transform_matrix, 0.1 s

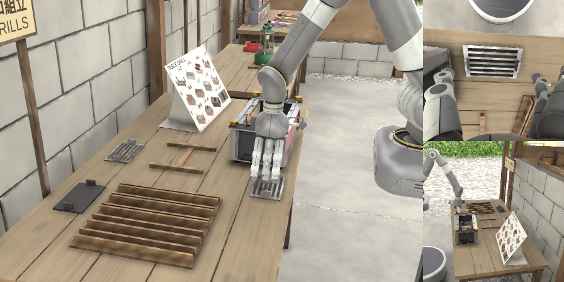R 460 -30 84, -1 3 -100, -5 100 3, 152, tips 0 -93 176, 30 125 157, 0 91 178, -30 124 157. Base. Camera 269 1208 724, 27 -87 -41, -95 -30 1
matrix: -0.999 -0.052 -0.006 0.460 -0.052 0.998 0.028 -0.030 0.005 0.028 -1.000 0.084; gripper: 0.152; thumb: 0.000 -0.093 0.176; index: 0.030 0.125 0.157; middle: 0.000 0.091 0.178; ring: -0.030 0.124 0.157
base: 0.000 0.000 0.000

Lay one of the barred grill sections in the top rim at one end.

matrix: -0.999 -0.049 0.000 0.460 -0.049 0.998 0.029 -0.030 -0.001 0.029 -1.000 0.082; thumb: 0.000 -0.093 0.175; index: 0.030 0.124 0.157; middle: 0.000 0.090 0.178; ring: -0.030 0.124 0.158
